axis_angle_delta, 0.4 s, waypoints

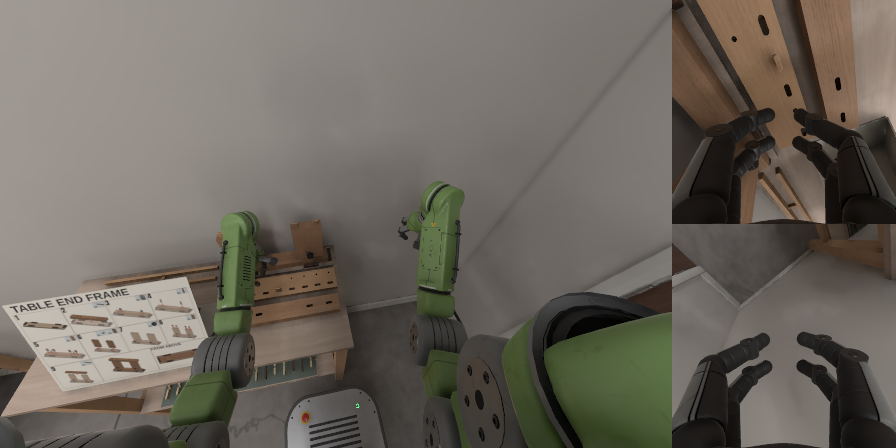R 532 -357 1067, 32 -12 -94, 55 83 8, 29, tips 18 -23 147, 18 22 146, -18 23 146, -18 -23 147. L 524 196 962, -5 11 -99, -92 38 9, 20, tips 18 18 147, 18 -18 147, -18 -18 146, -18 18 147. Base. Camera 113 -14 1665, 65 -11 -75, -17 -98 0

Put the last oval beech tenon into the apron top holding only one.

right position: -0.1 -0.1 0.1; rotation: 0.81 -0.58 -0.05 0.1; gripper: 3.0; thumb: 0.1 -0.1 -0.1; index: 0.0 0.0 0.0; middle: 0.0 0.0 0.0; ring: 0.0 0.0 0.0
left position: -2.1 -4.8 -3.0; rotation: -0.17 -0.19 0.97 22.8; gripper: 2.0; thumb: 0.0 0.1 -0.1; index: 0.0 0.0 0.0; middle: 0.0 0.1 0.0; ring: 0.0 0.0 0.0
base: 0.0 0.0 0.0
